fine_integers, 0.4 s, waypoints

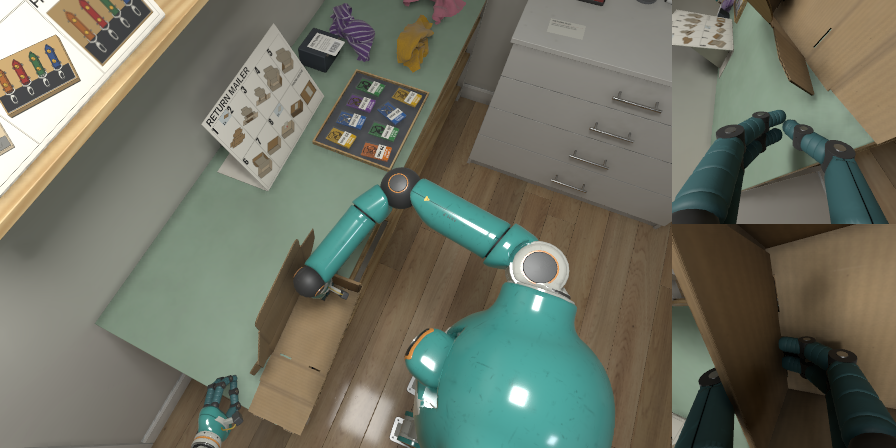R 461 -132 862, 3 -33 -95, 2 95 -33, 4, tips 0 -18 145, 12 2 140, -12 4 140. L 557 218 900, 27 -79 -55, -63 28 -72, 0, tips 0 7 145, 12 -6 147, -12 -9 146. Base. Camera 218 178 2032, 23 -37 -90, -90 -43 -5
46109,-13204,86246,174,30674,-5130,361,0,-1767,14496,1151,220,13990,-1151,388,14021,55687,21768,90037,11208,-24377,14454,0,0,713,14544,1152,-598,14694,-1152,-894,14647,0,0,0

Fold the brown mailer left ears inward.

46046,-13026,85074,160,30735,-5145,0,0,654,13387,1152,163,14090,-1152,24,14031,55355,17547,88527,11493,-24251,14612,14,0,-508,14062,1152,409,14313,-1151,93,14359,4,-7,1
